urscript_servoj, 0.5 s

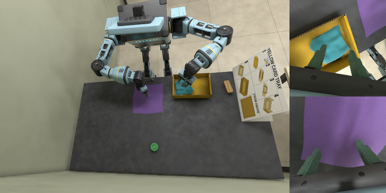R joints 126 20 -96 99 -93 87 -39, 507 -51 865, 10 -4 -99, 88 47 7, 78. L joints 138 57 -97 105 -69 83 10, 498 251 955, -1 -26 -97, -62 -76 21, 50. Torso joints 343. Base. Camera 1005 218 2036, -36 -20 -91, -2 98 -21
servoj([2.1938, 0.3467, -1.6684, 1.7276, -1.6186, 1.5108, -0.6763]) # right
rq_move(73) # right
servoj([2.4058, 0.9940, -1.6959, 1.8412, -1.2082, 1.4480, 0.1684]) # left
rq_move(139) # left
set_torso([0.343])
set_base([0.000, 0.000, 0.0000])

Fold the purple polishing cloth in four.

servoj([2.1417, 0.5461, -1.5977, 1.7233, -1.5394, 1.4406, -0.6194]) # right
rq_move(103) # right
servoj([2.3615, 0.8339, -1.6477, 1.7890, -1.2360, 1.4241, -0.0427]) # left
rq_move(125) # left
